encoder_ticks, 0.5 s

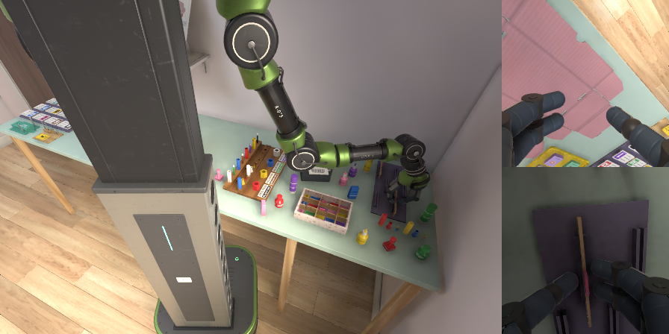R joints 88 18 78 -15 -66 -152, 83 -761 40, 4 10 -99, 40 91 11, 12, tips 0 -16 145, 12 14 147, -12 14 147. L joints 18 -8 131 -50 -101 -108, 378 428 194, 17 23 -96, -28 94 17, 39, tips 0 29 145, 12 -27 146, -12 -27 146. Torso joints 651. Base. Camera -563 -229 792, 74 1 -67, 1 -100 -1
3045,2257,2937,1872,1292,324,12,0,-16,145,12,14,147,-12,14,147,2253,1962,3544,1475,902,816,39,0,29,145,12,-27,146,-12,-27,146,651,0,0,2048

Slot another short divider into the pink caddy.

3046,2257,2938,1872,1292,324,0,0,-6,145,12,4,147,-12,5,147,2253,1962,3544,1475,902,816,39,0,29,145,12,-28,146,-12,-28,146,651,0,0,2048
